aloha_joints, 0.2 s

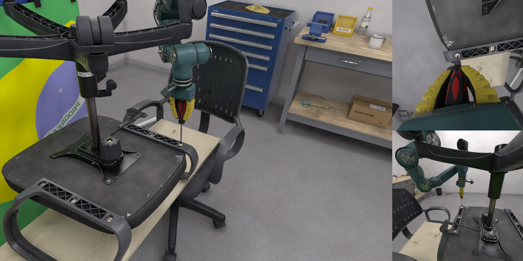R joints 40 -60 66 108 3 -115 -133, 113 -161 891, 1 6 -100, -100 -7 -1, 14. Torso joints 316. Base. Camera 529 -955 1425, -34 76 -55, 89 45 7
[0.705, -1.044, 1.144, 1.880, 0.056, -2.011, -2.326, 0.16, 0.316, 0.000, 0.000, 0.000]

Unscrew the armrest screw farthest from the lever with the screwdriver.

[0.707, -1.029, 1.137, 1.874, 0.067, -2.021, -2.708, 0.04, 0.317, 0.000, 0.000, 0.000]
